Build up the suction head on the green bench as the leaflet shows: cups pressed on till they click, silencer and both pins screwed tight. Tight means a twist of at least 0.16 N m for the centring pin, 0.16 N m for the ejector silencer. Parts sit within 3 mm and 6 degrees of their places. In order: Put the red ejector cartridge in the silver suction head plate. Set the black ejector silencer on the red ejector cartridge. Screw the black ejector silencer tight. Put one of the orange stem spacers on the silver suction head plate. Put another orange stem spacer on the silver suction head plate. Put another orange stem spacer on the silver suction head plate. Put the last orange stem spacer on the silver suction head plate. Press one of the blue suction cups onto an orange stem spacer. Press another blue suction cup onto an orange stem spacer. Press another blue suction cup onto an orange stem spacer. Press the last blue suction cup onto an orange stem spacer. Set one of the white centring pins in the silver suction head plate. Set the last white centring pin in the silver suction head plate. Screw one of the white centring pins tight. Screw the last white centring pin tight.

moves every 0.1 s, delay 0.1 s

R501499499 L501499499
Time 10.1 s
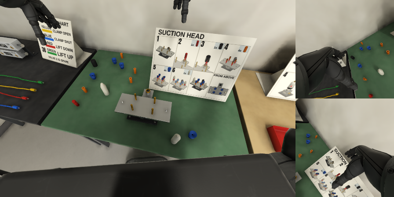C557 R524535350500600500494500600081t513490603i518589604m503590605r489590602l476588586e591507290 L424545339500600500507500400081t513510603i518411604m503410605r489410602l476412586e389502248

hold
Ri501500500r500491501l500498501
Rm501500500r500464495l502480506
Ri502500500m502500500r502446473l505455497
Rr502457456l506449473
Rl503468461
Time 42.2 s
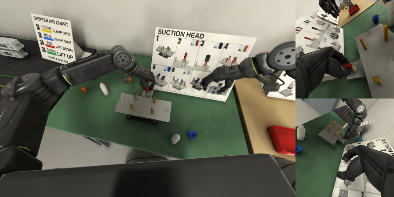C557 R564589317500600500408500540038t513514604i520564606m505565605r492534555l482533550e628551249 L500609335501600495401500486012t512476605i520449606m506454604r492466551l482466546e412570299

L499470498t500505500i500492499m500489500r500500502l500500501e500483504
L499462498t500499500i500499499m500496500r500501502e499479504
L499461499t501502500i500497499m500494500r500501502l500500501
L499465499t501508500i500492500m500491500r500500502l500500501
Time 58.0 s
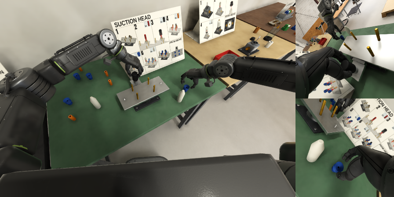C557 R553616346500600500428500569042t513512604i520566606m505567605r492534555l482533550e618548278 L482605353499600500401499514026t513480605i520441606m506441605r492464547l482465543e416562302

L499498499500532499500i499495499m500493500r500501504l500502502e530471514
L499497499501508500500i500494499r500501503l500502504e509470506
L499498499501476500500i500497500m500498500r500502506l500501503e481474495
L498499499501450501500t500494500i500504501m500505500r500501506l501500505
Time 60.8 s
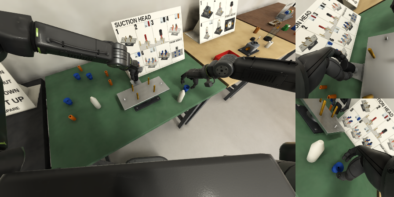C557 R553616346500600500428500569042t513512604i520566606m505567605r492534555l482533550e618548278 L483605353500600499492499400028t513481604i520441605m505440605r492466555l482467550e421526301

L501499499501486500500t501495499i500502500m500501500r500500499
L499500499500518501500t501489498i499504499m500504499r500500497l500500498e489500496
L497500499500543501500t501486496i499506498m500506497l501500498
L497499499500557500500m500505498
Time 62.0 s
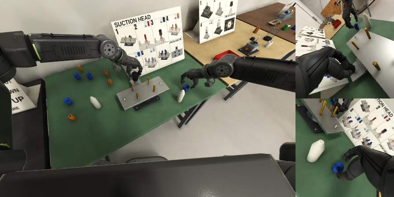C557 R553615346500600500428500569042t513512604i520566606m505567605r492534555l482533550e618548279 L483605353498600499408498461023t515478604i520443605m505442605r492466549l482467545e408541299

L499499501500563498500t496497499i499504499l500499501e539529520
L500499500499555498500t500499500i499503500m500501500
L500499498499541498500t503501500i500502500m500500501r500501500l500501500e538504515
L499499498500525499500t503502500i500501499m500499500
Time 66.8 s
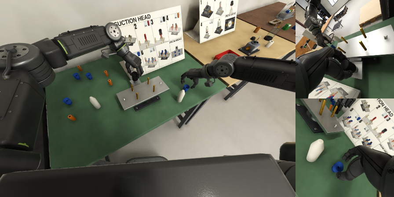C557 R553615346500600500428500569042t513512604i520566606m505567605r492534555l482533550e618548278 L482605353499600500405499532027t515480604i520439606m505441605r492466548l482466544e418550304

L500499497501435499500t499504500i500496500m500495500r500500503l501501502
L501498497501441498500t498503500i499496500m500497500r500501503l501501503
L502498497501447497500i499498500l500500502e519434492
L501498497501453497500i500501500r500500502l500500501e537432495
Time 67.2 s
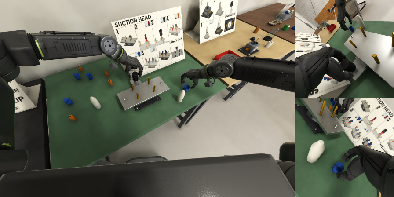C557 R553616346500600500428500569042t513512604i520566606m505567605r492534555l482533550e618548278 L482605353497600500409497459036t514484604i520435605m505436605r492466551l482466546e410536298

L500498496500458498500t499501500r500500502l500500501e533450496
L500498496500461499500i500501500e516482500
L500499498500458500500r500500502l500500501e500512505
L500499500501448500500l500500501e503522511
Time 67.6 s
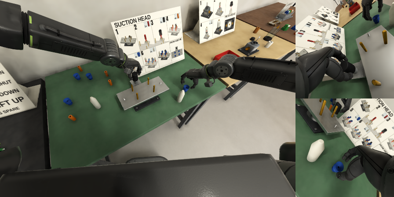C557 R553616346500600500428500569042t513512604i520566606m505567605r492534555l482533550e618548278 L482605352499600499446498416037t513485604i520436605m505436605r492467553l482466548e418521298

L500498501502438500500t500496500i500505500m500505500r500500502l500501502
L501497501502432500500e537509517
L502498499502437500500t500496500i500505500m500505500
L502499498501452501500t500496500i500503500m500503500
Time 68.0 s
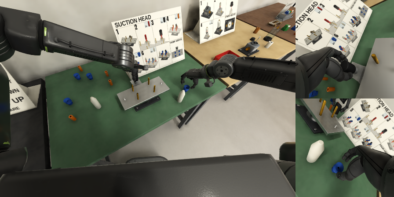C557 R553616346500600500428500569042t513512604i520566606m505567605r492534555l482533550e618548278 L483605353500600499504499400031t513483604i520439605m505440605r492467555l482467549e423525301

L501499498501478501500i500502500
L499500498500515501500t500499500i500502500e492499497
L498500498500545500500t500494499i500504499m500505498r500499499l501500499
L497500498500562500500t501488497i499506498m500507497r500500497l501500498e456499485
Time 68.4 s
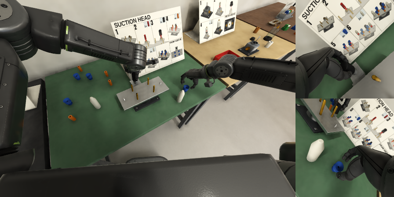C557 R553616346500600500428500569042t513512604i520566606m505567605r492534555l482533550e617548278 L483605353500600500536500407026t513481604i520443605m505441606r492467555l482467550e429526303

L497499498500567500500t500487496i499506498e453508485
L497499498500564500500t499486496i499507498m500507498l501500498
L496499499500559499500t498487497r500500498l501500498
L496499500500554498500t498488497m500508498r500500498
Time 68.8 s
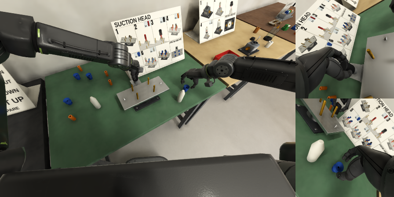C557 R553615346500600500428500569042t513512604i520566606m505567605r492534555l482533550e618548278 L483605352498600499465498406023t515478604i520444605m505443605r492467553l483467548e416526299

L497498501501551498500r500500498l500500498
L497498502501550498500t497489497r500500498l500500498
L497499502500555498500t497490498i499507499r500500498
L497499502500562498500t496490498i499506499m500506498r500499498e507553512
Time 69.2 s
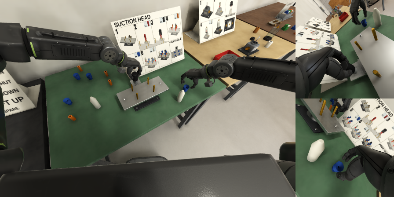C557 R553615346500600500428500569042t513512604i520566606m505567605r492534555l482533550e618548278 L483605353498600500413498450023t516478604i520444605m505443605r492467550l483467545e408539298

L497499502499568498500t495492498i499505499l500499499
L498499503499570497500t495494499i499505499m500505499
L499499502499557497500t498498499i499502499m500502499e545520519
L499499500499540497500t502501500i500501500m500501500r500501501l500501501
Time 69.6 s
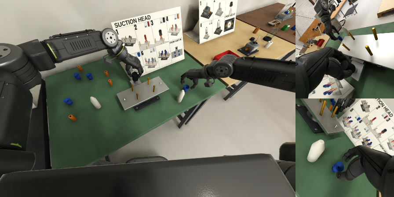C557 R553616346500600500428500569042t513512604i520566606m505567605r492534555l482533550e618548279 L482605354497600500401497516024t514478604i521441606m506442605r492466549l482467544e415550303

L499499499500522498500t503502500i500501500m500499500e523500508
Lt501502500i500501500m500498500
Lt500503500i500500499m500497499
Lt500505500i500497499m500495499
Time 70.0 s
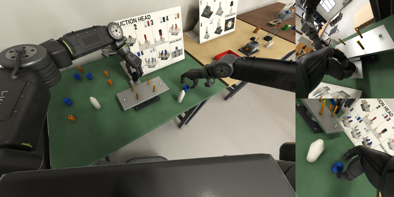C557 R553616346500600500428500569042t513512604i520566606m505567605r492534555l482533550e618548278 L482605353500600500413500550027t516480604i521440606m505440605r492467549l482468545e424551306

Lt499505500i499495499m500495500r500500502l500500502
Lt498503501m500497501r499499504
L499499498500491501500t498502500i499499500l500500502
L499499498500470501500t498501500r500500503
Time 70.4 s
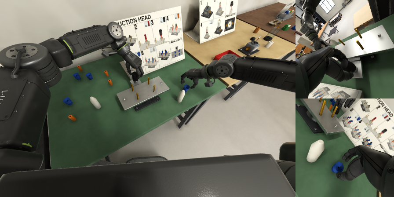C557 R553615346500600500428500569042t513512604i520566606m505567605r492534555l482533550e618548278 L482605354500600500413500550037t515485604i520435605m505436605r492467551l482468546e424551306

L498499497501449501500r500500502l500500501e457487483
L498499497501436500500t499500500r500500502l500500501e456473479
L499498496501434499500l500500501
L501498496501439498500l501500501
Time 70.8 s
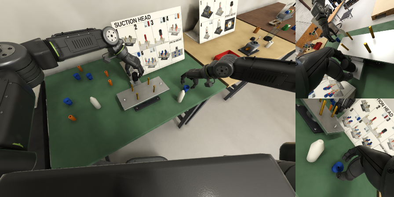C557 R553616346500600500428500569042t513512604i520566606m505567605r492534555l482533550e618548278 L482605353497600500400497494037t513485604i520436605m505436606r492466555l482468548e411543300

L502498497501446497500l501500501e506441490
L502498497501451497500l500500501e525436494
L500498497501455498500l500500501e529447496
L500499496500458499500e518475499
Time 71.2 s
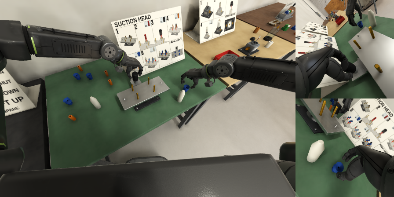C557 R553615346500600500428500569042t513512604i520566606m505567605r492534555l482533550e618548278 L483605353498600500420499441037t513485604i520436605m505436606r492466555l482468549e412528298

L500499497500457499500e504505504
L500499499501448499500e500522509
L500498501502439500500t500497500i500502500m500504499
L501498501502432500500t500495500i500504500m500506499
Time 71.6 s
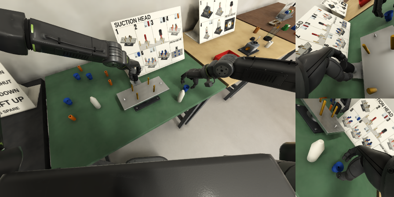C557 R553616346500600500428500569042t513512604i520566606m505567605r492534555l482533550e618548278 L483605352499600498460498408037t513485604i520436605m505436606r492466555l482468550e416525298

L502498500502433500500i500504500e546505518
L502498499501447501500t500496500i500504500m500504500e544499513
L500499498501468501500t500499500i500500501m499500500
L499499498500504501500t500494499i500501500m500502500r500500499
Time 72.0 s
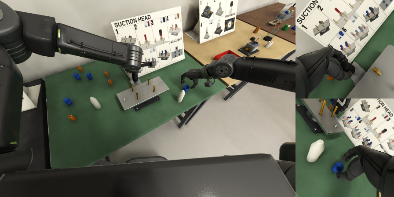C557 R553616346500600500428500569042t513512604i520566606m505567605r492534555l482533550e618548278 L483605353501600500533499405028t513481605i520440605m505441605r492466555l482468550e427527303

L497499498500537500500t501490497i499504499m500505498r500500497l500499498e475498492
L497499498500559500500t500494499i500503499m500503499l501500498
L497499498500567500500t499494499m500503499l501500498e457499484
L497499499500564500500t498492498i500501500m500504499r500500498l501500498
